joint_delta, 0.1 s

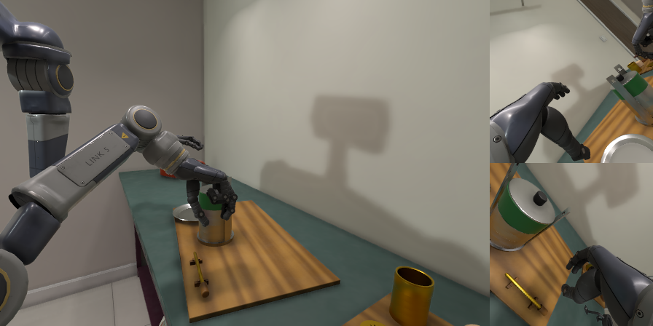R joints 9 27 -56 105 -12 -89 25, 483 -27 151, 19 -23 -95, 95 30 12, 30, tips 15 25 124, 24 71 125, 6 70 125, -10 40 65, -21 39 59. L joints 81 2 -23 108 82 -82 -75, 429 336 212, 70 -23 -68, -60 33 -73, 96, tips 15 18 119, 21 -112 120, 4 -113 122, -13 -113 118, -28 -110 98. Torso joints 614. Base. Camera 427 -509 360, 24 95 -18, 97 -24 2

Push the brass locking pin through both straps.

R587401507513508566488499t500499500i500500501m500500501r500500501l500500500 L500500500500500500499500t500500500r500500500l500500500 B500500500
